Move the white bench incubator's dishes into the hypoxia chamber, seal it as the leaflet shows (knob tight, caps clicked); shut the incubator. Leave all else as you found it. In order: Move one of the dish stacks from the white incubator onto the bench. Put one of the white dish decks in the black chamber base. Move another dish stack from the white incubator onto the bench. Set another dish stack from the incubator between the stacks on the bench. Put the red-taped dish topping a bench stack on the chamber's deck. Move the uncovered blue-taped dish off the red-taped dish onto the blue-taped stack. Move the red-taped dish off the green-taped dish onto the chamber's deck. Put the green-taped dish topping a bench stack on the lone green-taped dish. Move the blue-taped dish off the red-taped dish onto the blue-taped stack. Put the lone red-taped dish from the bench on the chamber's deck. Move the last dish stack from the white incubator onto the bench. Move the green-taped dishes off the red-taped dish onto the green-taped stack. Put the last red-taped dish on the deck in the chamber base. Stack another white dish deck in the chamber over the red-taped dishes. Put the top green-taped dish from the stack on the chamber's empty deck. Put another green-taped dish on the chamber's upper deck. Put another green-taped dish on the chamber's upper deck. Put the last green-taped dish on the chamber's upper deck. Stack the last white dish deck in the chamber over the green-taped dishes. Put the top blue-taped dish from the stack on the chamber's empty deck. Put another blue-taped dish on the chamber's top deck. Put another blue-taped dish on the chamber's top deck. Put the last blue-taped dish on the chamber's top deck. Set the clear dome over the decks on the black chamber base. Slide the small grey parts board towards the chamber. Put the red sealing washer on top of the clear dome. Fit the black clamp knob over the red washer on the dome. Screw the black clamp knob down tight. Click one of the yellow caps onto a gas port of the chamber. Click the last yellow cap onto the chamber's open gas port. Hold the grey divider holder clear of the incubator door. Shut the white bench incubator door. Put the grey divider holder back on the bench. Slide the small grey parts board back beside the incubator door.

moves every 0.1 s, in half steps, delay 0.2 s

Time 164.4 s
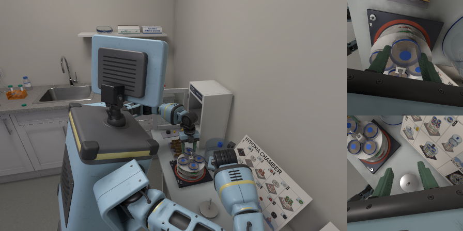C530 R561659405517582554595500469050e546619299 L530689473501600493598500522058e464634517

L498502499
L499510497
L500520496
L500524496
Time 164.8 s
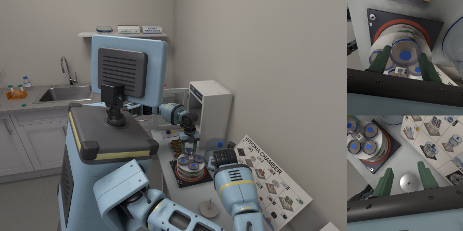C530 R561659405517582554595500470050e546619299 L530690473501600493598500522058e464634517

L501522498
L500516500
L500512500
hold
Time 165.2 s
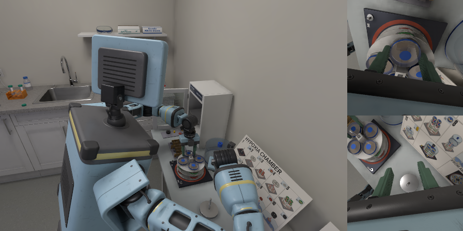C530 R561659405517582554595500469050e546619299 L530694472501600493598500521058e464637517

hold
hold
R505504522 L500502500500500500515
R512508545500500500496 L499498502500498500500
R520514571 L497484505500488500500
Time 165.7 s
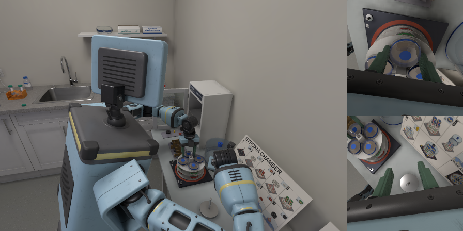C530 R561660406517582555595500469050e547618300 L530695472501600493598500522058e464637517

R523518588 L496470514500478500500
R524520600e542492599 L485480533500472500500
R527520603e535490605 L475498552502468501504
R526520605 L469508565502464501500
